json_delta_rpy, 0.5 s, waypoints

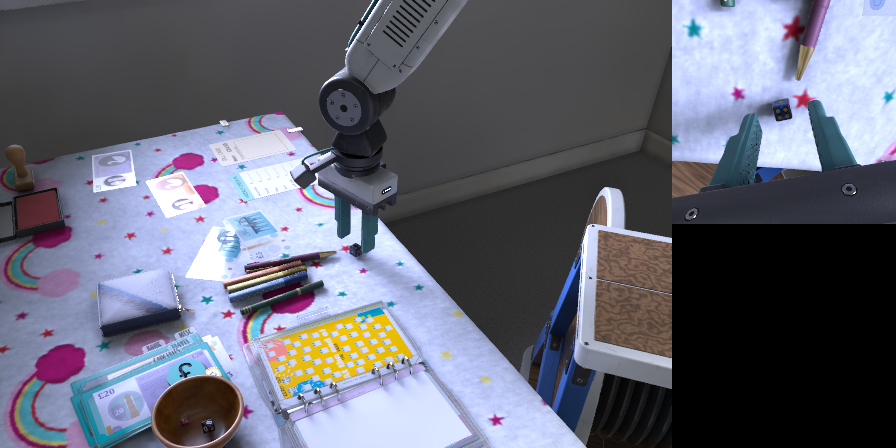R 171 -573 778, 0 0 -100, -44 -90 0, 40. Camera 870 -342 1329, -76 -28 -58, -34 94 -1

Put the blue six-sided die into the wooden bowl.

{"arm": {"position": {"x": 0.0, "y": 0.0, "z": -14.0}, "rotation": {"roll": -0.1, "pitch": 0.0, "yaw": -0.2}}}
